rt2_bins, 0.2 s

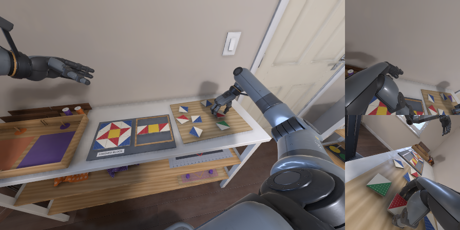R 528 -512 32, 3 -2 -100, 15 99 -1, 50, tips 17 11 124, 26 79 125, 6 77 124, -13 41 58. L 608 77 337, -7 -81 -58, -98 -3 17, 96, tips 17 13 122, 29 -106 124, 6 -107 125, -18 -107 121. Camera 127 -33 530, 68 -29 -68, -39 -92 0

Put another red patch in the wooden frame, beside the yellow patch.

0 132 139 150 124 119 128 162 128 129 128 128 127 128 128 127 128 128 128 128 128 128 128 128 128 128 0 128 128 128 128 128 128 128 128 128 128 128 128
